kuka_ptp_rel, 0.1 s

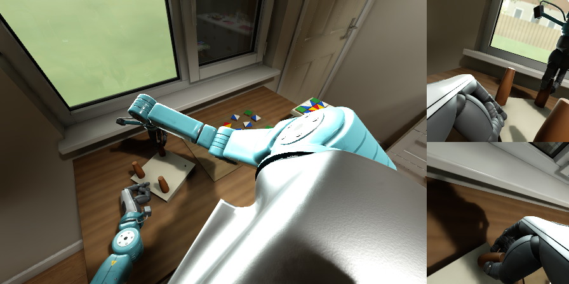R joints 43 27 -21 80 15 -101 74, 548 -344 863, -11 27 -96, 42 -86 -29, 18, tips 17 32 124, 21 64 124, 4 66 125. L joints 38 -5 -75 57 -59 -22 162, 484 -202 811, 17 -87 -46, -98 -11 -16, 0, tips 21 -44 80, 17 -49 125, 6 -43 74. Torso joints 327. Base. Head -57 47. Camera 103 -66 1383, 37 -58 -73, -84 -54 0

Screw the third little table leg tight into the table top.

R: PTP_REL {A1 0.69, A2 -1.62, A3 1.19, A4 -1.74, A5 -2.21, A6 -1.93, A7 5.67}
R: GRIP(3.8)
R: SET_thumb({thumb_x 0.3, thumb_y -7.0, thumb_z 2.0})
R: SET_index({index_x 0.0, index_y 4.0, index_z 1.0})
R: SET_middle({middle_x 0.0, middle_y 2.9, middle_z 1.0})
